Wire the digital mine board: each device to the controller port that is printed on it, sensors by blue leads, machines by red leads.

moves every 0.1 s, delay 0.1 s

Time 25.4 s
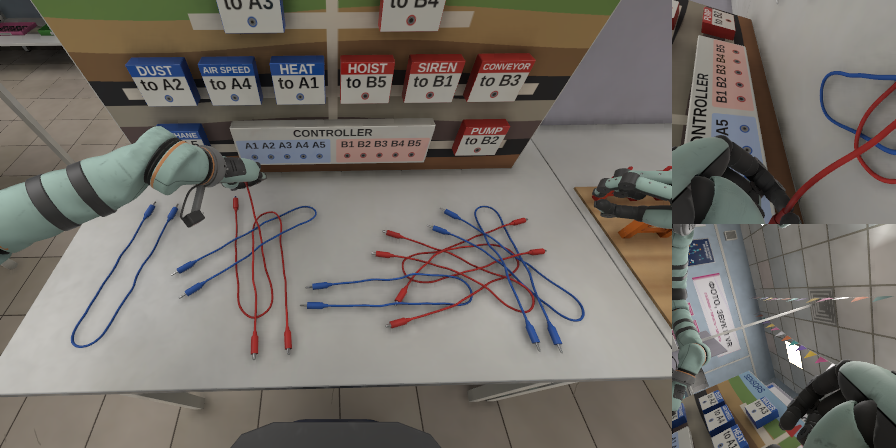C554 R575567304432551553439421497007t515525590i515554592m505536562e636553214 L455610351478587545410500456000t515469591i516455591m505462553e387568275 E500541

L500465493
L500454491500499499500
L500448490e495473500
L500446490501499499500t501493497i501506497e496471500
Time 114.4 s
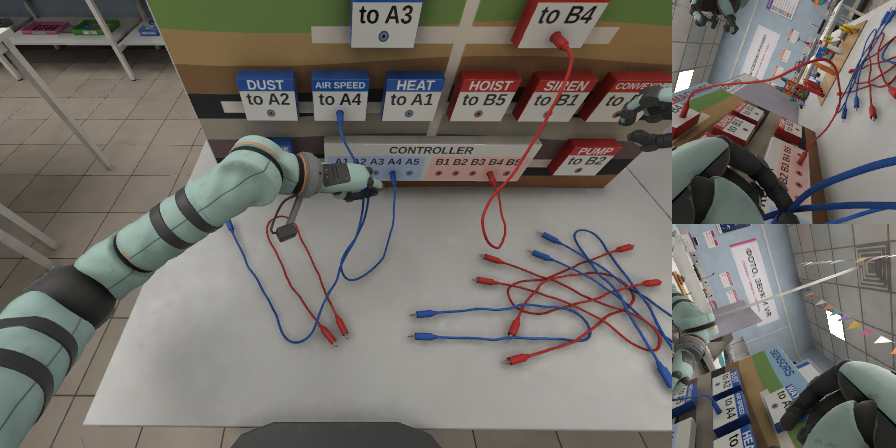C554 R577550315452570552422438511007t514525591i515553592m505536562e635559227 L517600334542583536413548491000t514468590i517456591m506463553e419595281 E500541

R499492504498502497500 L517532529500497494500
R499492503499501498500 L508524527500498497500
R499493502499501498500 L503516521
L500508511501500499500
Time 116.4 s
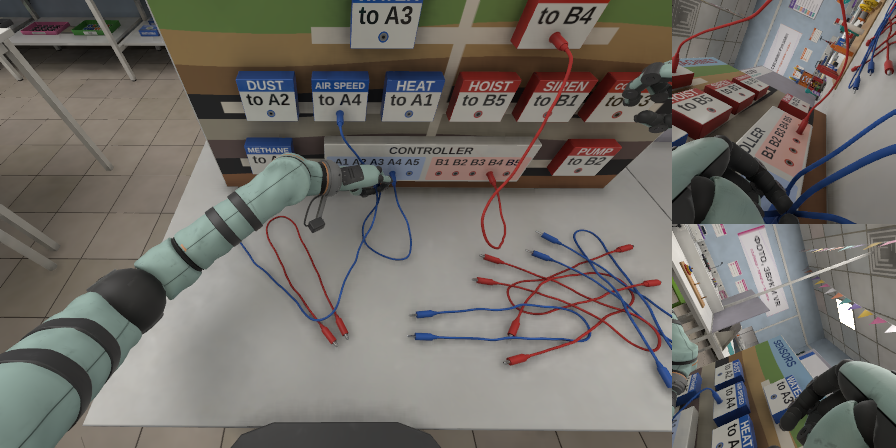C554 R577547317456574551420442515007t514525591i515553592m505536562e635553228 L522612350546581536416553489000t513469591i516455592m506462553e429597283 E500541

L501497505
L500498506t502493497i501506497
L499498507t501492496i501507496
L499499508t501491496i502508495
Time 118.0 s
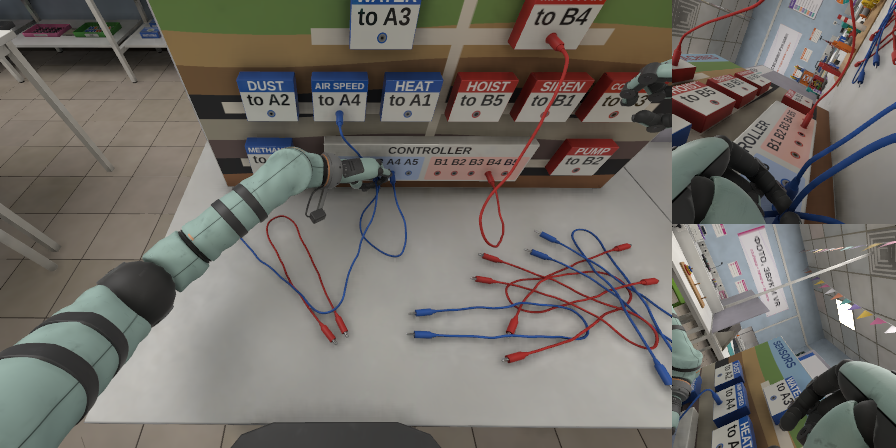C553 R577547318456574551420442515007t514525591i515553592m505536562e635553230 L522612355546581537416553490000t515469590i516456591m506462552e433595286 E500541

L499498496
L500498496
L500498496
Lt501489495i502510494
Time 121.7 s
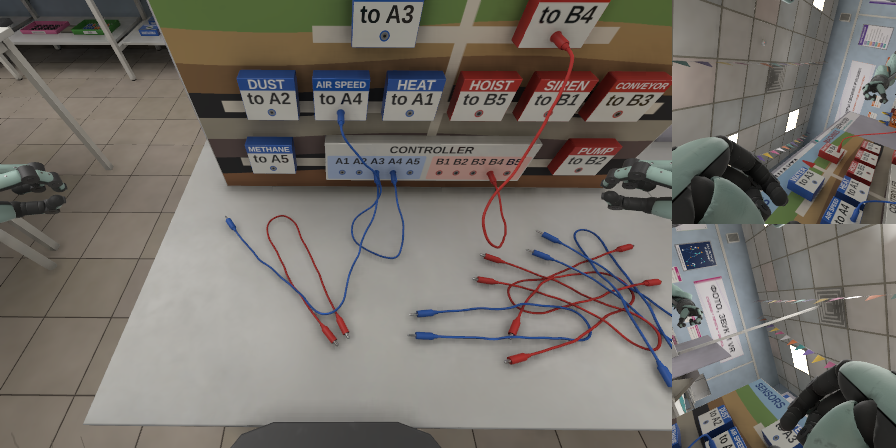C554 R576564305432550553439421497007t514525591i515553592m505536562e629585218 L423564304567550555439579503008t515475590i515446592m505463563e379597221 E500541

hold
hold
hold
R501499499
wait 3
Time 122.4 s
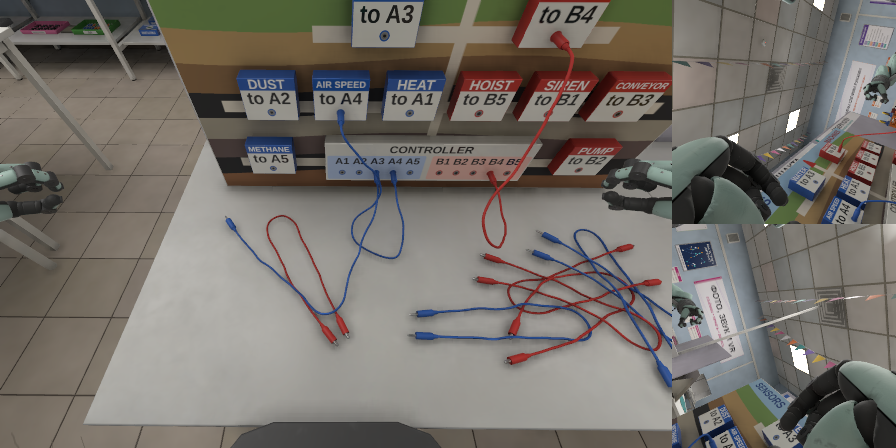C554 R576564305432551553439421497007t514525591i515553592m505536562e629585218 L423564304567550555439579503008t515475590i515446592m505463563e379597221 E500541

L506506507500496506500
L514513516499491514500
L519518522497486519500
L522523525495483522500
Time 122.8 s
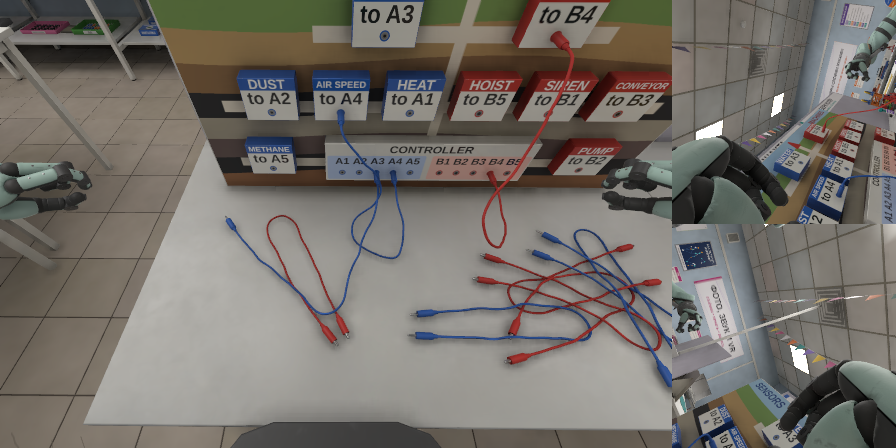C554 R576564305432551553439421497007t514525591i515553592m505536562e629585218 L426569309554560559428569495008t515475590i515446592m505463563e378596223 E500541

L524525527494483523500
L525526528493483523500e484459529
L524529528491483522500e492464542
L523531528490482521500e505480553
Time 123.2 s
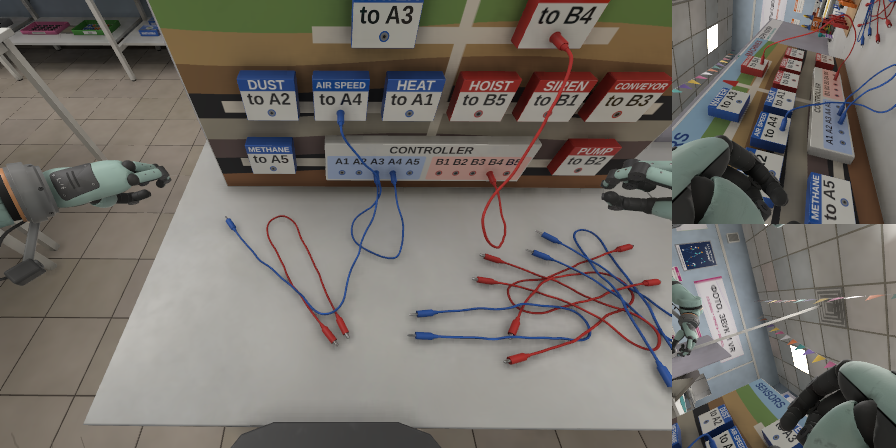C554 R576564305432551553439421497007t514525591i515553592m505536562e629585218 L437584324509580559413535465008t515475590i515446592m505463563e371578236 E500541

L521536527490482519500e519500558
L520541526490484517500e528515555
L516544520491488513500e530522541
L511544513493491509500
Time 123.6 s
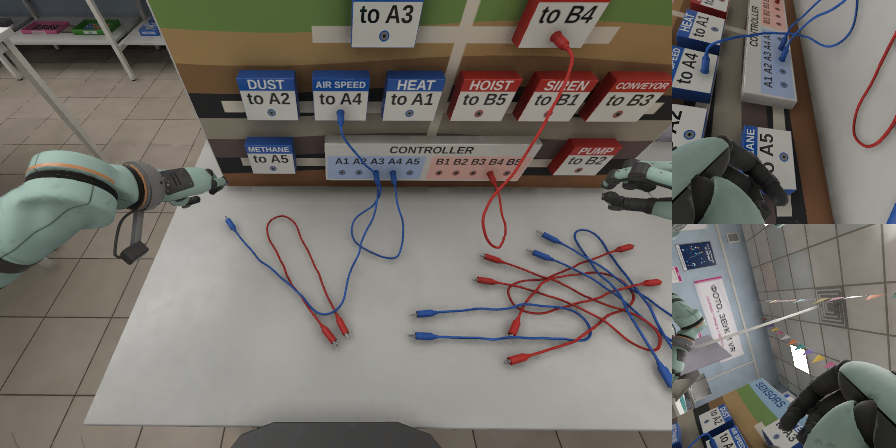C554 R576564305432551553439421497007t514525591i515553592m505536562e629585218 L444600334478586546418509444008t515475590i515446592m505463563e377580254 E500541

L506537506496495505500
L503527501499498503500
L501514499500499501500
hold
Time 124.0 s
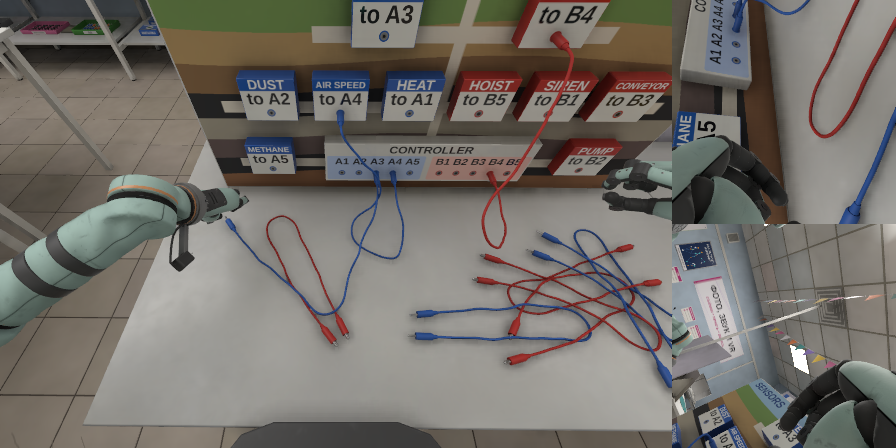C554 R576564305432551553439421497007t514525591i515553592m505536562e629585217 L446615336469587540421500438008t515475590i515446592m505463563e385589259 E500541

hold
hold
hold
R499498499 L499512500
L499525500500501500500
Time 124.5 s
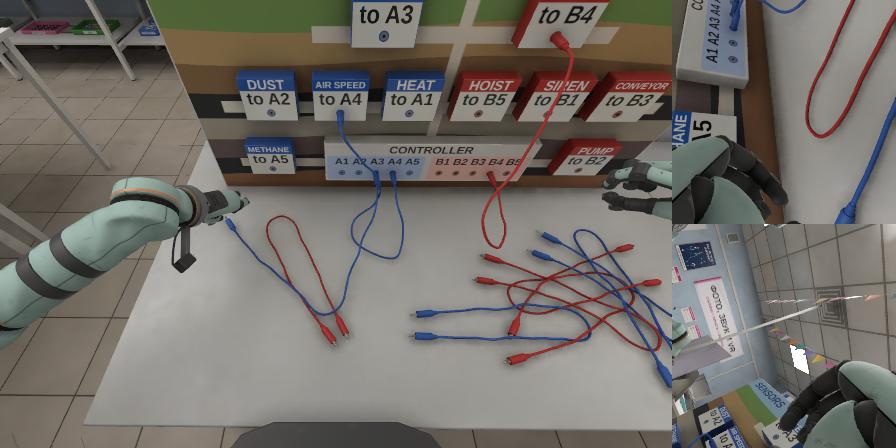C554 R576564305432550553439421497007t514525591i515553592m505536562e629585218 L446616336469587540422500438008t515475590i515446592m505463563e385589259 E500541

L500526499
L500521499
L499516499
L499511499
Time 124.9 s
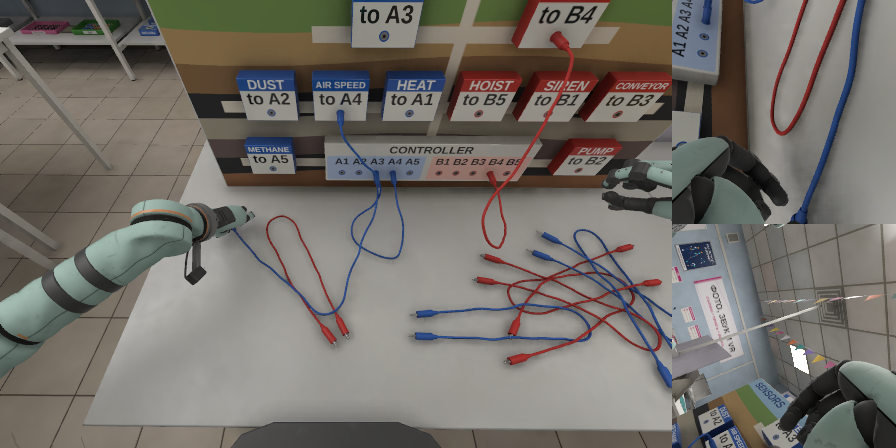C554 R576564305432551553439421497007t514525591i515553592m505536562e629585218 L446627337469587539421500439008t515475590i515446592m505463563e387594256 E500541

L500505499
hold
Li500501500
Lt501495499i501504499m500500498
Lt501491497i502508497m500500497
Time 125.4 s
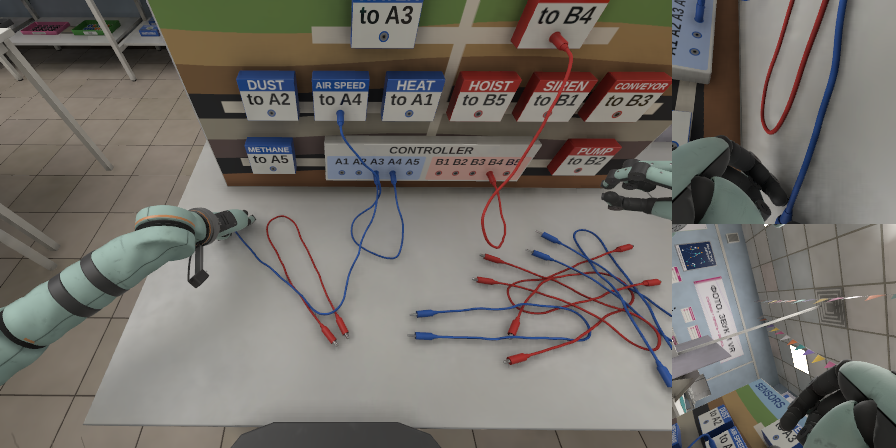C554 R576564305432550553439421497007t514525591i515553592m505536562e629585218 L446629337470587540421501439008t515475590i515447591m505463563e388596255 E500541

L499500499t501489496i502510496
L499492499i501508497m500500497
L499481499t501493498
L499469499t500497499i500503499m500500497
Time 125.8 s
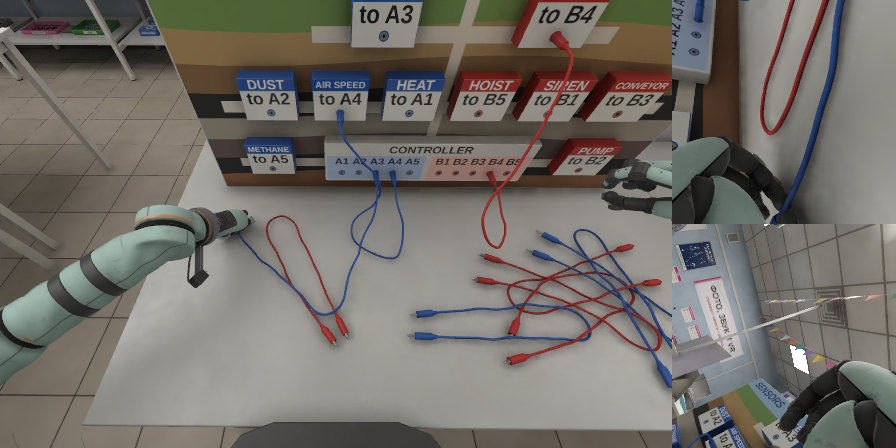C554 R576564305432551553439421497007t514525591i515553592m505536562e629585218 L446628337469587540421500439000t515468588i516453589m505463559e388595255 E500541

L499462499t500499500i500502500
L500463499t500498500m500500497
L500470499
L500482500i500503499m500500498
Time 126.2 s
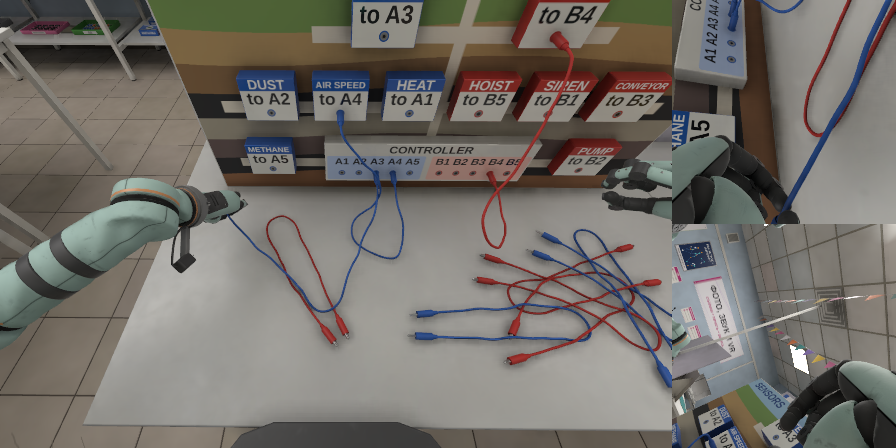C554 R576564305432550553439421497007t514525591i515553592m505536562e629585218 L446613336470587540421500439000t515468589i516453590m505463555e385587260 E500541

L499493500t500497499m500499498
hold
Li501504499
hold
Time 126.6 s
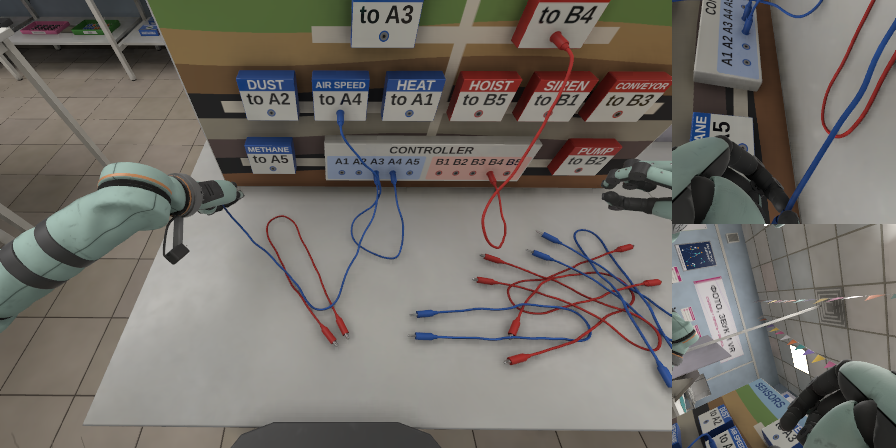C554 R576564305432550553439421497007t514525591i515553592m505536562e629585218 L446610337469587540421500439000t515468589i516453590m505462553e384586261 E500541

Lt501496499
hold
R499497499 L500496499i500504498
R496491501500501498500 L500480499
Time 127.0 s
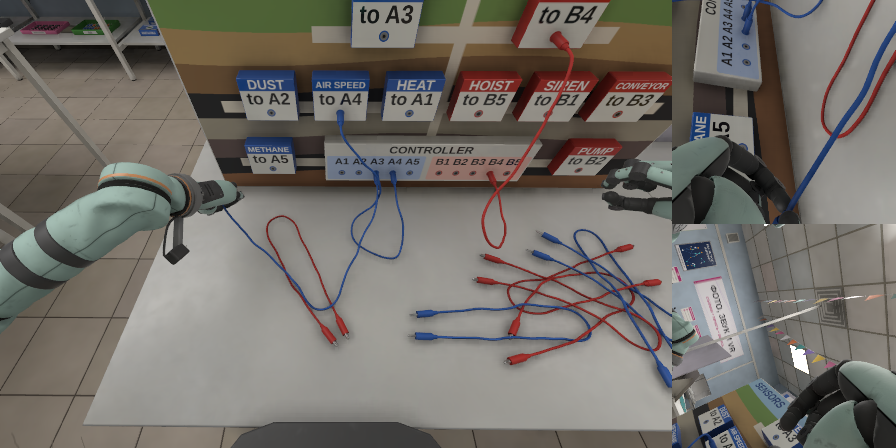C554 R576564305432551553439421497007t514525591i515553592m505536562e629585218 L446610337469587540421500439000t515468590i516453591m505462553e384586261 E500541

R491483504499501496500 L501462498500501499500
R487476507499502494500 L505450498500502499500
R485470509498503493500e510471519 L509444498501502498500e502473519
R484467509497503493500 L514443496501503497500e504475519
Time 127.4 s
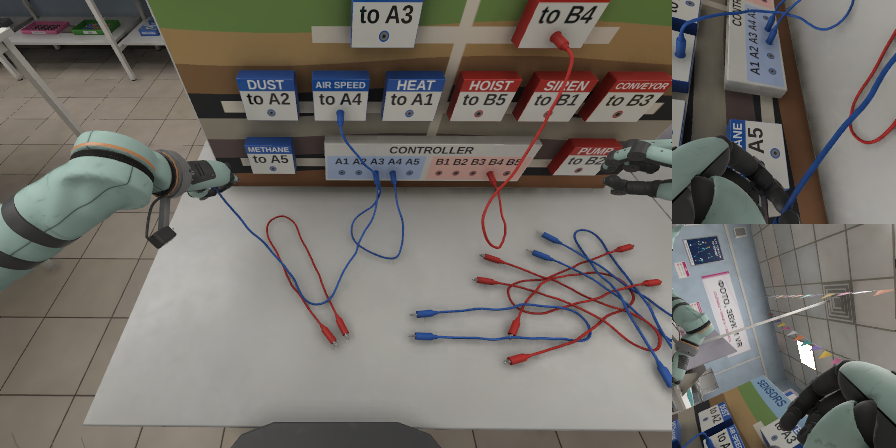C554 R573558307436555554434425499007t514525591i515553592m505536562e632578221 L447596336471587540420501440000t515468590i516454591m505462553e383578265 E500541

R483467509497503493500 L519446495501505495500t500495498i501505498
R483468509498503493500 L526450494502506494500t500494497i501506497
R483468509498503493500 L533455493503508492500t501492496i501507496
R483468509497503493500 L539461492503509490500i502508495
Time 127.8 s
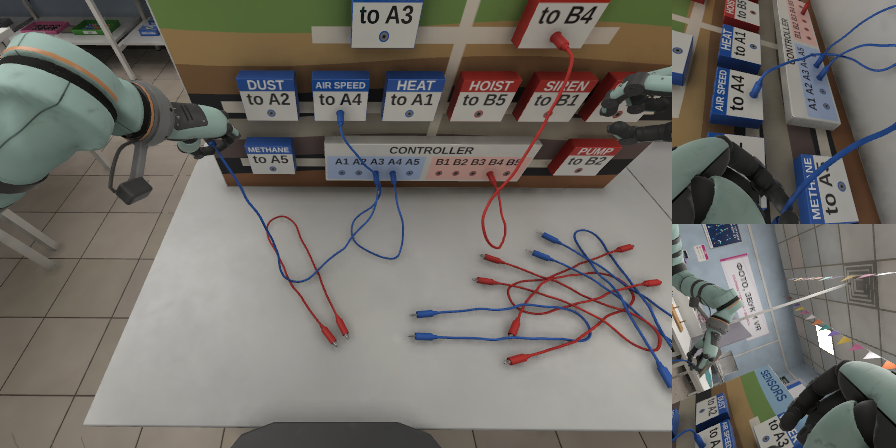C554 R566544312445564553426433505007t514525591i515553592m505536562e635560229 L456572335479587544417508445000t515467590i516454591m505462553e386566274 E500541

R484468509496503494500 L542467492502510490500t502490495i502509495
R487474507497502495500 L536477493502509491500t502489494i502510494e522503518
R490481505498502496500 L528486495502507492500
R492484503499502497500e492470502 L524489496501506493500t501491495i500509495
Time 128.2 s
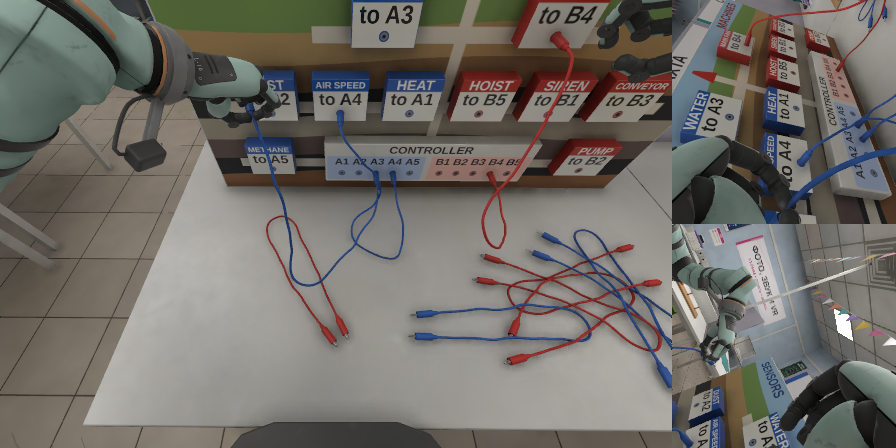C554 R559532316454572551420441512007t514525591i515553592m505536562e633538234 L474558332498587549412521458000t515467590i518454591m505462553e395563283 E500541

R493483502499502497500e496491512 L524489496501506494500t501495497i501506497m500500499
R491479504498502496500e497507529 L532488496501508492500t501496498i501505498
R487474507497502495500 L543487497501511489500
R484470510496503494500 L549487501501513488500t501495497
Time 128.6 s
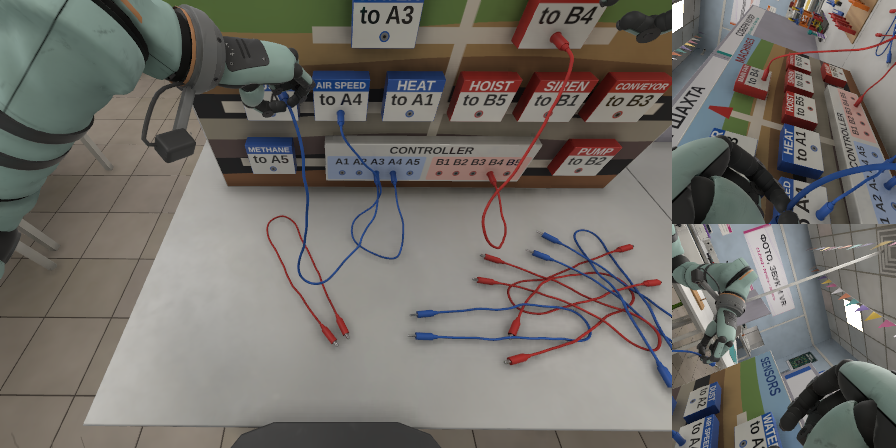C554 R556523319461577550417447516007t514525591i515553592m505536562e630532245 L490553331515586549411533470000t514467590i516454591m505462552e407566290 E500541

R482468510496504494500 L550487506501513487500t501493496i501506496
R483469507496504495500 L546489515500512488500t501492496i501508496
R486473505497503495500 L539491527500510490500t502491495i502509495e542511509
R489479504498502496500 L526494531501507493500t502490494
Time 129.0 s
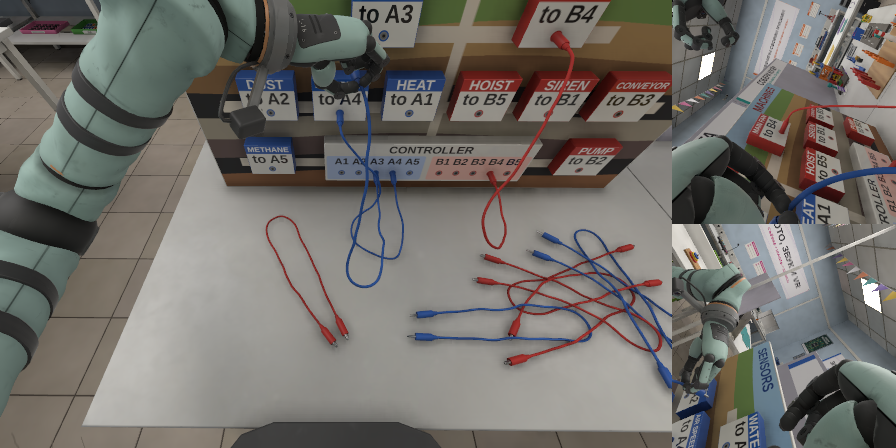C554 R550512323469583546414455524007t514525591i515553592m505536562e624529257 L510548334536582544413547484000t514467590i516454591m505462552e420569294 E500541

R491484503499502497500 L512496529501503496500t502489494i502510494
R494489501 L503498519
R496494499500501500500 L499499507501500499500
Lt501490495i501509495
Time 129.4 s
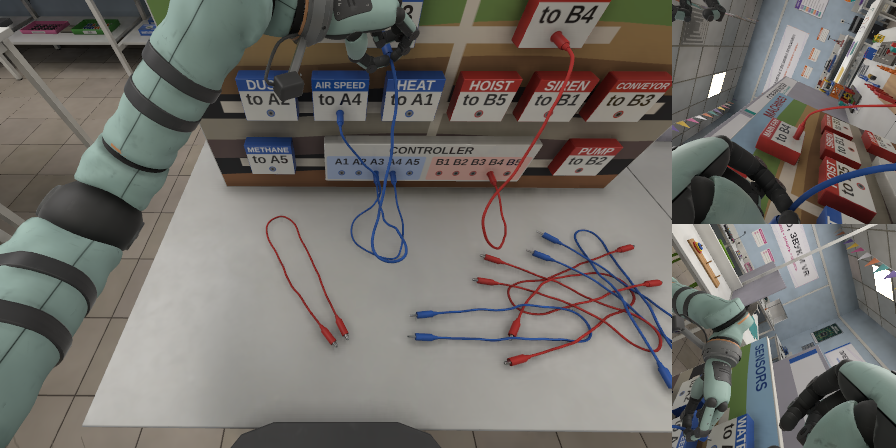C554 R546506325475586544412460527007t514525591i515553592m505536562e619524264 L518547346544579541415552490000t515467590i516454591m505462552e431569296 E500541

R499498498 L498498499t501494497i501506497
Lt500495497i499505497
Lt500496498i499504498m500500501
hold
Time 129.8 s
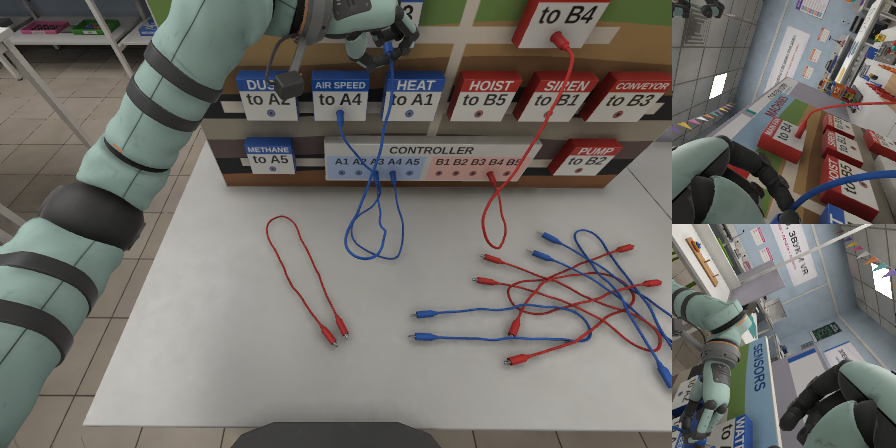C554 R546506325475586544413460528007t514525591i515553592m505536562e618524264 L518547347545579542416553491000t515467590i517454592m505462552e431569297 E500541

R498499499 L498498499t501495497i501505497
L498498499
R498498498 L498498499
hold
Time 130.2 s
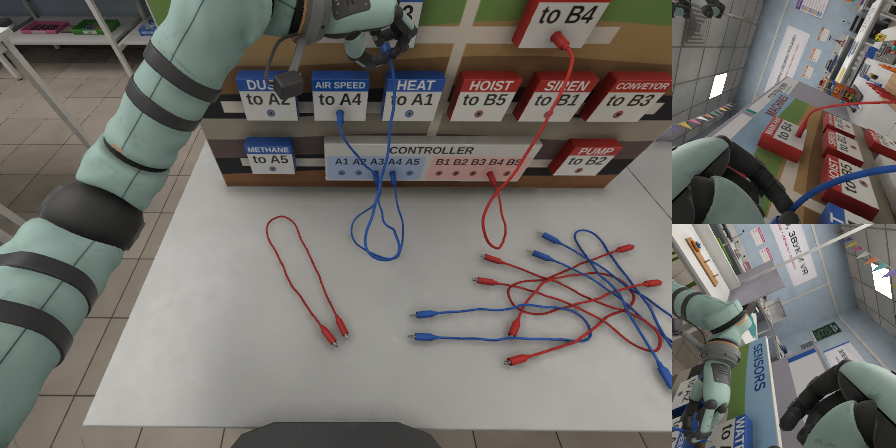C554 R546506325475586544413460528007t514525591i515553592m505536562e618524264 L518547347545579542416553491000t514467590i516454592m505462553e430569297 E500541

hold
hold
hold
hold
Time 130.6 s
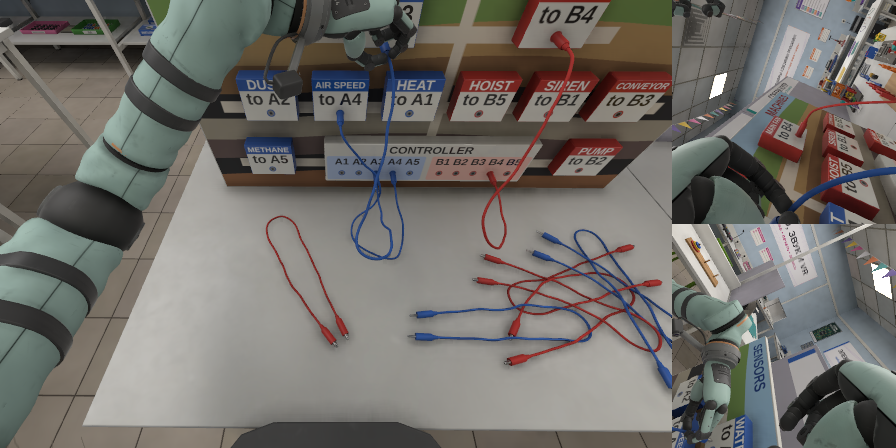C554 R546506325475586544413460528007t514525591i515553592m505536562e618524264 L518547347545579542416553491000t514467590i516454592m505462553e430569297 E500541

R501502498501499501500
R511517496508495505500
R521531493515491510500
R524533492515491512500e527525454 L501499498
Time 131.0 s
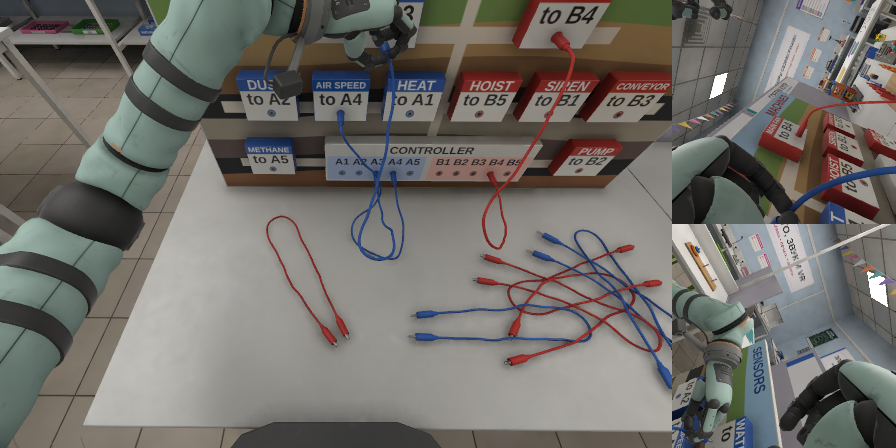C554 R548509325470583548413456523007t514525591i515553592m505536562e623528260 L518547347545579542416553491000t514467590i516454592m505462553e431569296 E500541

R522530493513493512500e519512454
R517528494511494512500e512507462 L499498498
R514525495508495510500e509521479
R513521496506497509500e507532492
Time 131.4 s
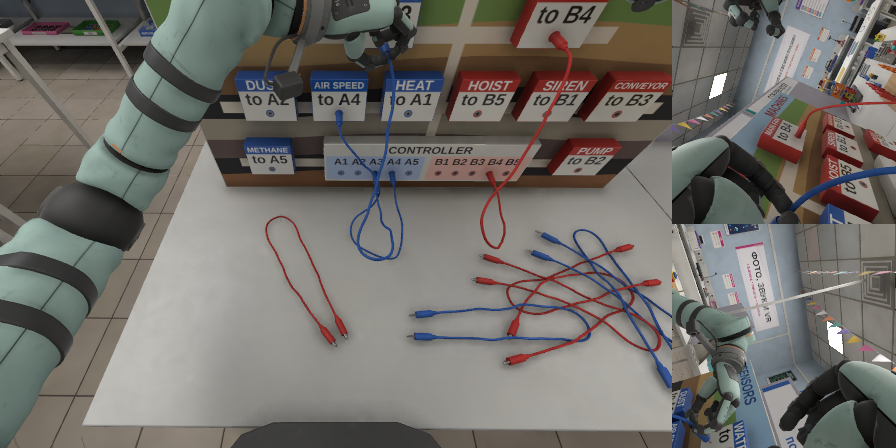C554 R557523323450564559422437502007t514525591i515553592m505536562e631535240 L518547347545579542416553491000t514467590i516454592m505462553e430569297 E500541

R509512498
R503503498501499501500
L499498498
R498499497500500500500
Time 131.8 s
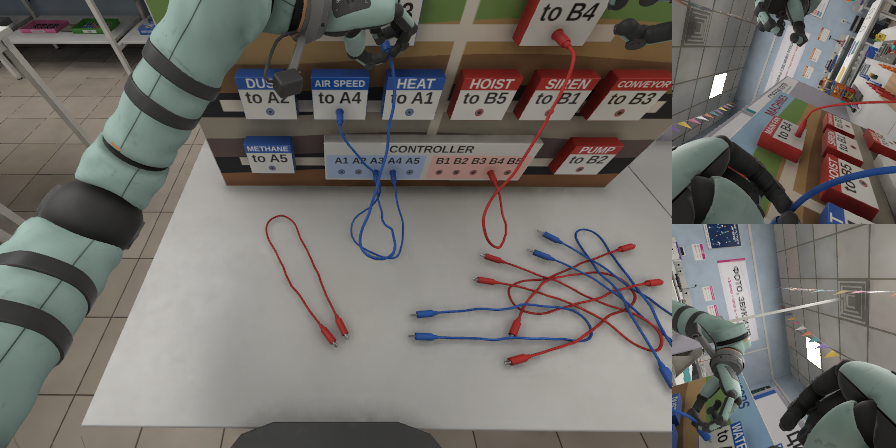C554 R561528322443556561428431495007t514525591i515553592m505536562e633543237 L518547346545579542416553491000t514467590i516454592m505462553e430569296 E500541

hold
hold
hold
hold
hold
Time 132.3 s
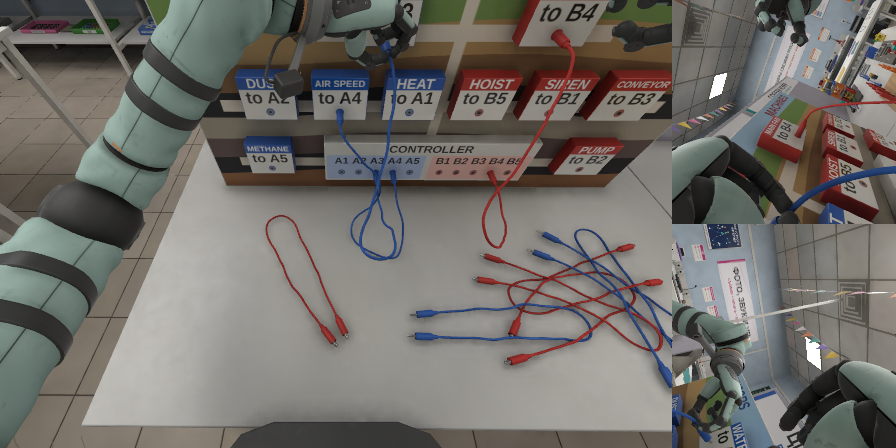C554 R561528322443556561428431496007t514525591i515553592m505536562e633543237 L518547346545579542416553491000t514468590i516454592m505462553e430569297 E500541

R499498497
hold
hold
L499498499498501500500
L499497501492504500500
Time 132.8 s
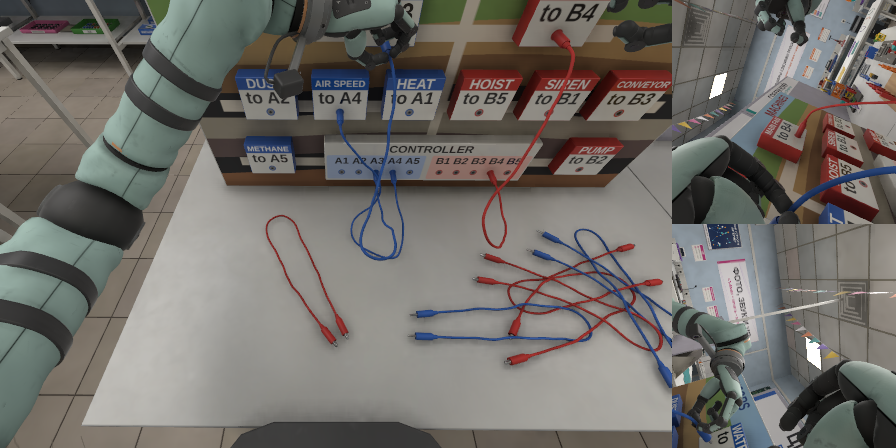C554 R561528322443556561428431496007t514525591i515553592m505536562e633543237 L518547346545579542416553491000t514468590i516454592m505462553e430569297 E500541

L498497503486507500500
L498497502486507500500t501494497i501506497
L498496501490505499500
L499497500495503499500i501505497
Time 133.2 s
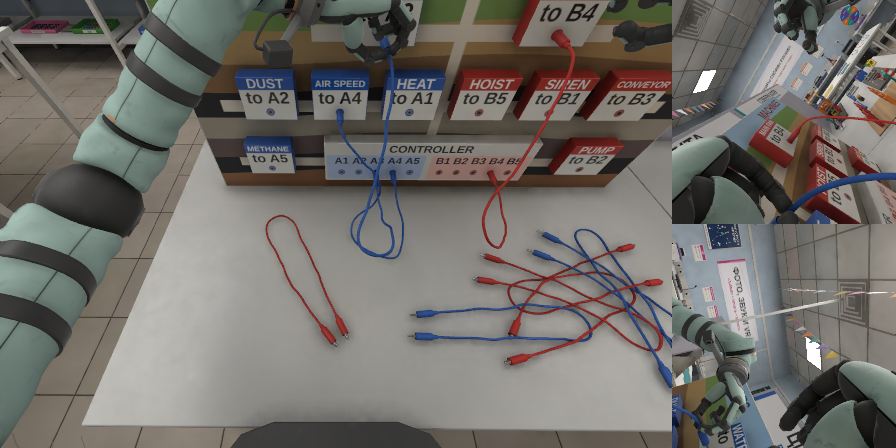C554 R561528322443556561428431496007t514525591i515553592m505536562e633543237 L518546347548585521415551489000t514467590i516454592m505462553e433563298 E500541

L499498499
hold
hold
R490489499497501495500
R483480499494503490500e492463508
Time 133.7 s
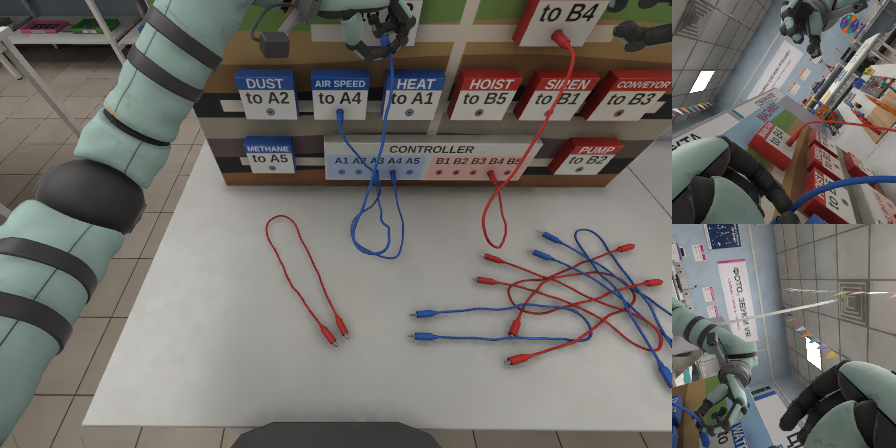C554 R561528322443556561428431496007t514525591i515553592m505536562e633543237 L518546347548585519415551489000t514467590i516454592m505462553e433563298 E500541

R481476498493504488500e491474517
R480474498491505488500e490488530
R476470500488507486500e484494548 L500499498
R473465502486508485500e474485557
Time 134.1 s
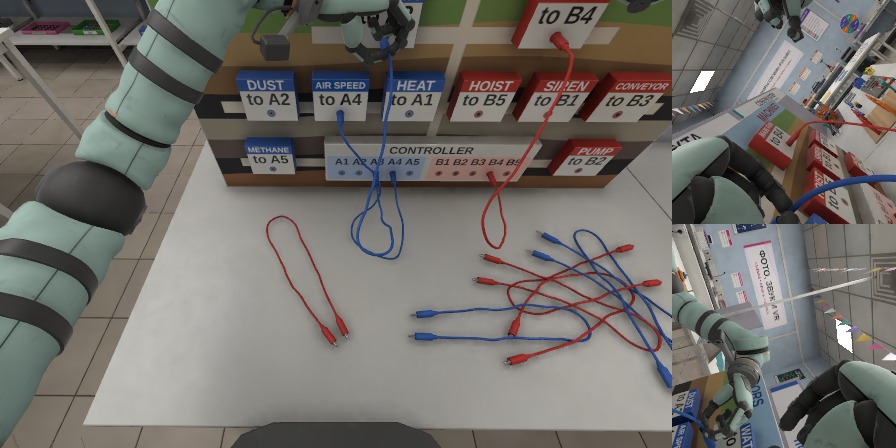C554 R553520322457571556417444507007t514525591i515553592m505536562e630532245 L518547348548585519415551489000t514467590i516454592m505462553e434563299 E500541

R474468502488508487500 L499499499499500500500
R478474500491507490500
R488484498495504495500
R496493497
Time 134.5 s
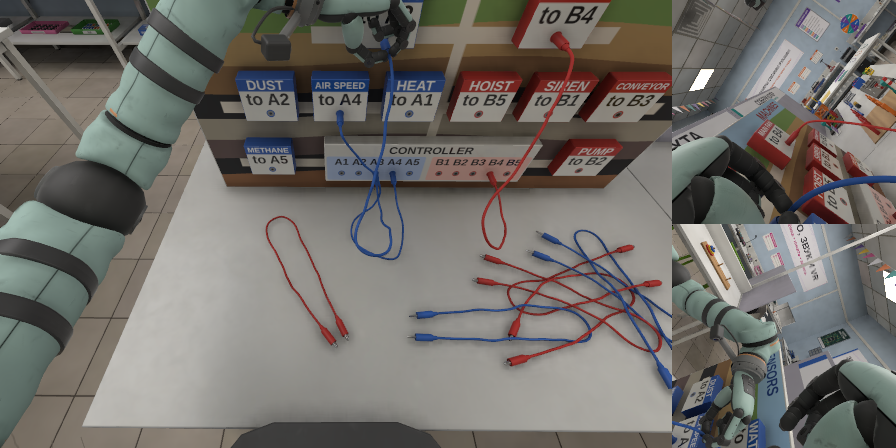C554 R543508323479588543410466527007t514525591i515553592m505536562e617522265 L518547347548586518415551488000t514467590i516454592m505462553e434563298 E500541

L501498498
hold
hold
hold
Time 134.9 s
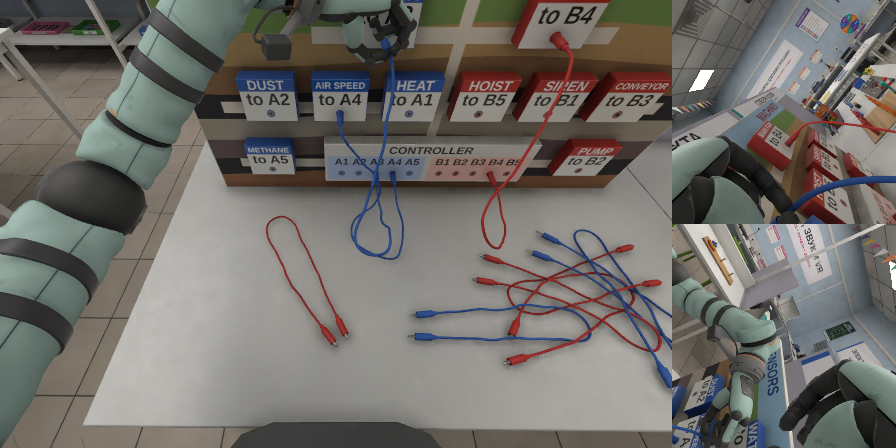C554 R543507323480588543410466527007t514525591i515553592m505536562e617522265 L518547347548586519415551489000t514467590i516454592m505462553e433563298 E500541

hold
R498498499
hold
hold
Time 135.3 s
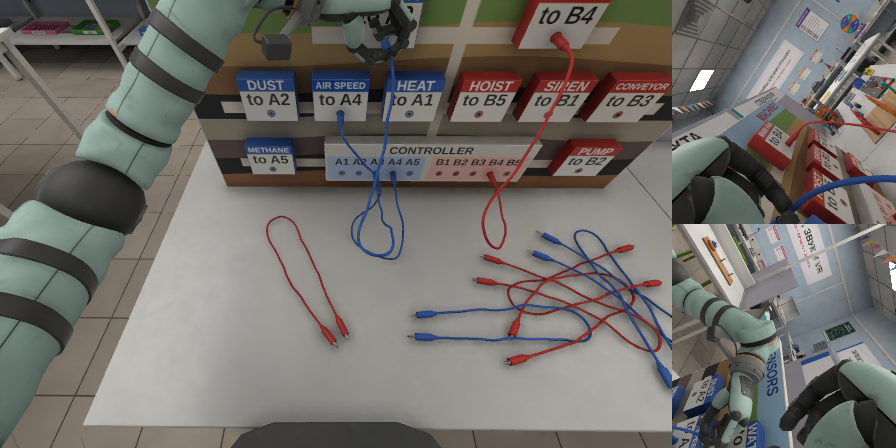C554 R543507323479588543410466527007t514525591i515553592m505536562e617522265 L518547347548586519415551489000t514467590i516454592m505462553e434563298 E500541

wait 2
R499498498
L499498500
L500498502
L500498503
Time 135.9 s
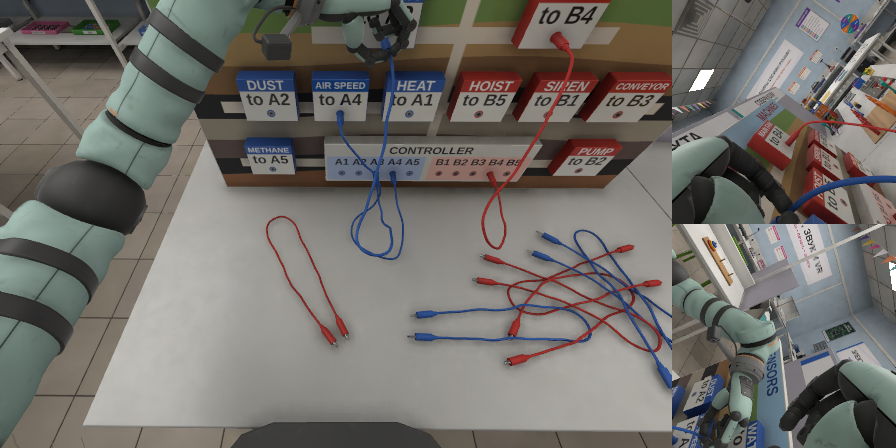C554 R543507323479588543410466527007t514525591i515553592m505536562e617522265 L518547347548586519415551489000t514467590i516454592m505462553e434563298 E500541

L499498503
L498499504
L497499505
L497499505
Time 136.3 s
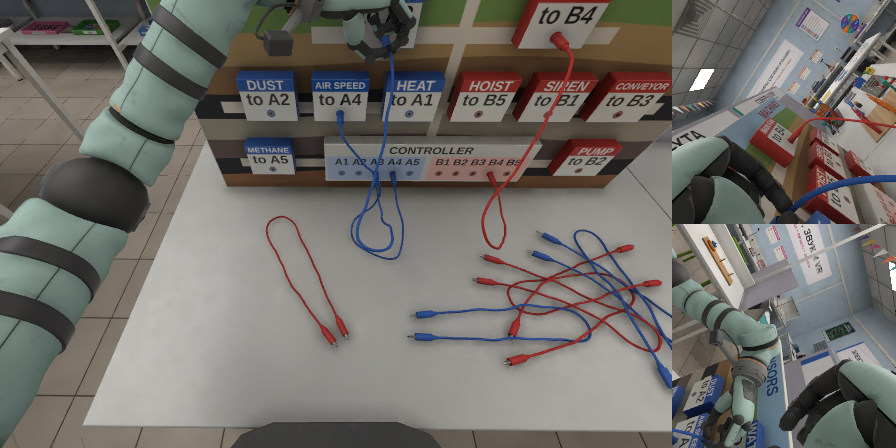C554 R543507323479588543410466527007t514525591i515553592m505536562e617522265 L518547350548586518415551489000t514467590i516454592m505462553e435562299 E500541

L497499506
L498499507t501493496i501507496
L499499509t501491496
L498500508t501490495i502509495
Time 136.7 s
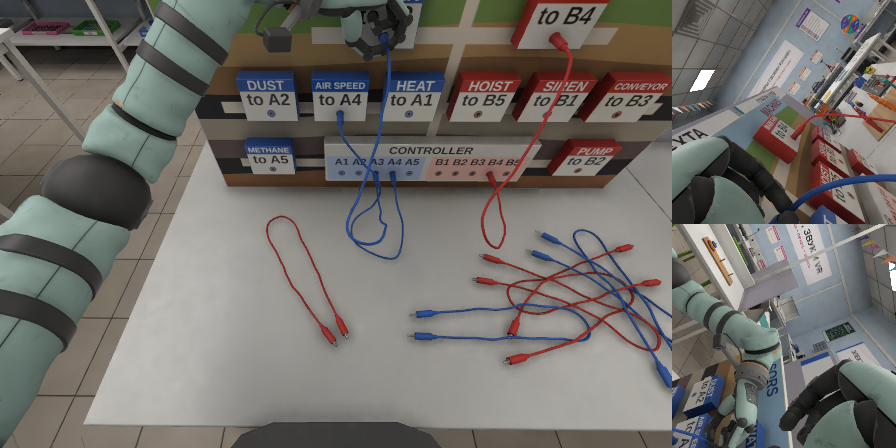C554 R543507323479588543410466527007t514525591i515553592m505536562e617522266 L518547352549585518415551489000t515467590i516454591m505462553e436562300 E500541

L498500506t501489494i502510494
Lt500488494i502511493
Lt500488494
hold
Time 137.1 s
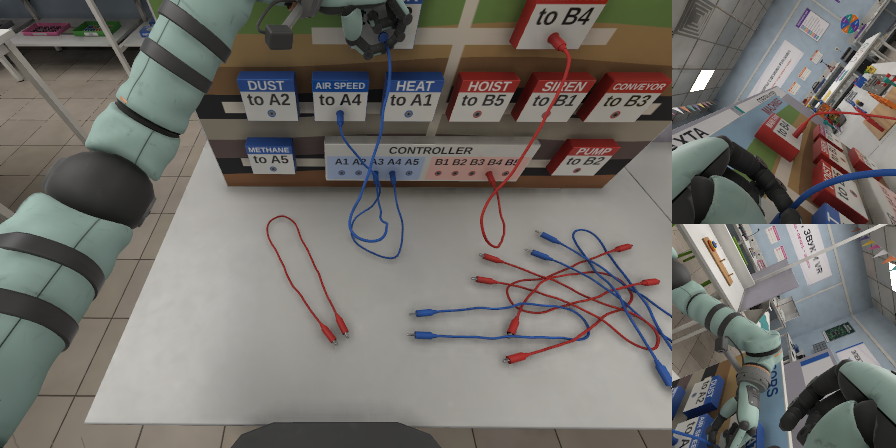C554 R543507323479588543410466527007t514525591i515553592m505536562e617522267 L518547354549585519415551489000t517467590i517455592m505462553e437561300 E500541

hold
L497500504
L496501505
L496501506
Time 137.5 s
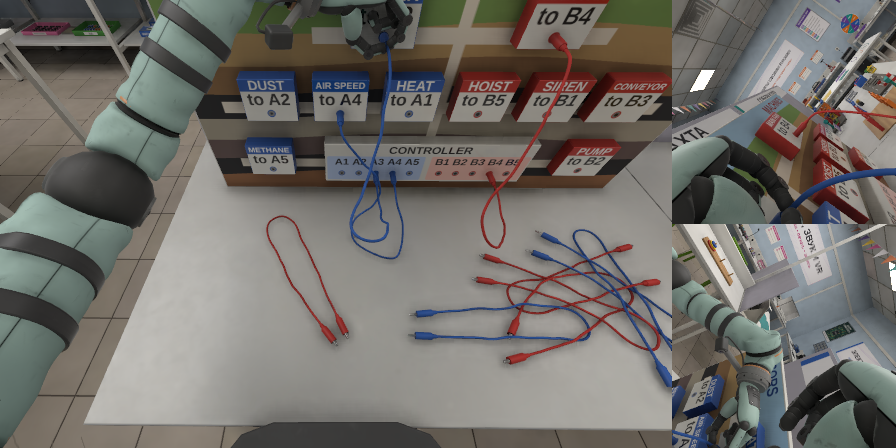C554 R543507323479588543410466527007t514525591i515553592m505536562e617522266 L518547354549585519415551489000t517467590i517454592m505462553e437561300 E500541

hold
Lt499490495i500509494
L498500505t499493497i500506496
L499499500t498496499i499504498m500500502
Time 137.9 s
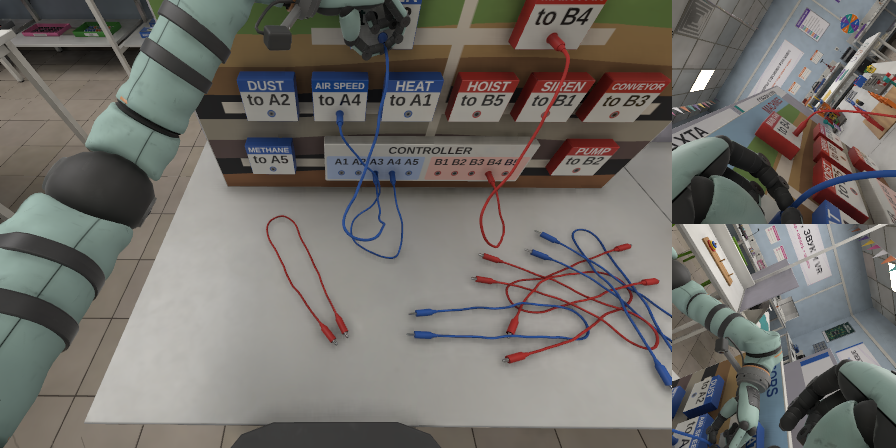C553 R543507324479588543410466527007t514525591i515553592m505536562e617522267 L517547355549585519415551489000t518467590i519454592m505462553e437561301 E500541

L500499494t497496498i498504498m500501503
L500499494
Lm500501503
Lm500500502
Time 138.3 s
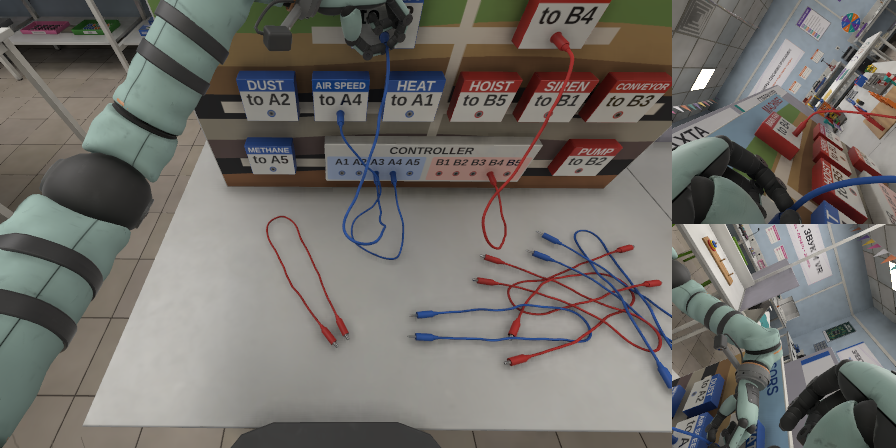C554 R543507323479588543410466527007t514525591i515553592m505536562e617522265 L518547353548586519415551488000t515467590i516454592m505463556e436561299 E500541

Lt500495498
Li501505497
Lt501498499i500502498m500500501
Lt500503499i499497499m500500503
Lt500507500i499494500m500500505
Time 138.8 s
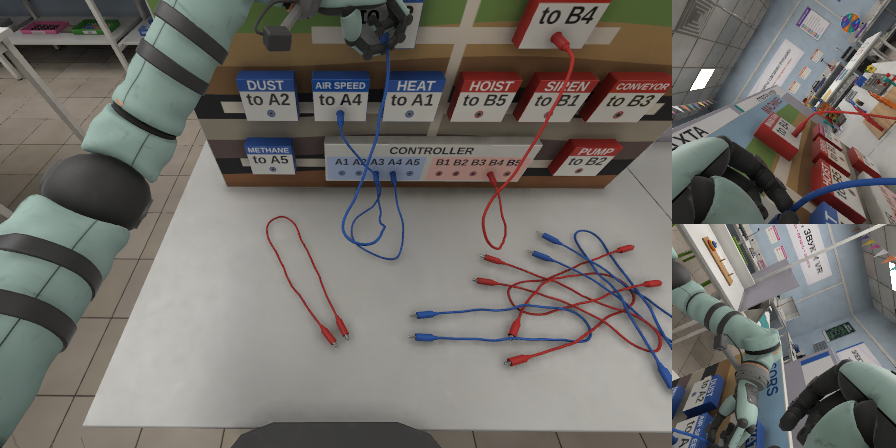C554 R543507323479588543410466527007t514525591i515553592m505536562e617522265 L518547352548586518415551488000t514467590i516454592m505463558e436561299 E500541

Lt500507500i499493500m500501503
Li499496500m500500502
hold
hold
